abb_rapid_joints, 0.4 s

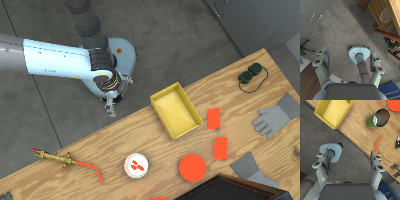R joints -25 122 116 102 -48 33, 400 -441 1138, 12 -2 -99, -3 -100 2, 104. L joints 53 0 62 0 -115 0, 614 241 1085, 0 0 -100, 0 -100 0, 104. Torso joints 589. Camera 562 -623 1885, -8 26 -96, 95 30 0
T_ROB_R: MoveAbsJ [-24.5,122.4,116.2,102.3,-48.2,32.8], vmax, fine, tool0;
T_ROB_R: g_MoveTo 104.0;
T_ROB_L: MoveAbsJ [53.2,0.0,62.0,0.0,-114.9,0.0], vmax, fine, tool0;
T_ROB_L: g_MoveTo 104.0;
Set_torso [588.8];

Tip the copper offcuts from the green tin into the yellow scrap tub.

T_ROB_R: MoveAbsJ [-22.3,104.9,112.8,77.4,-48.5,40.9], vmax, fine, tool0;
T_ROB_L: MoveAbsJ [53.1,0.0,62.1,0.0,-114.9,0.0], vmax, fine, tool0;
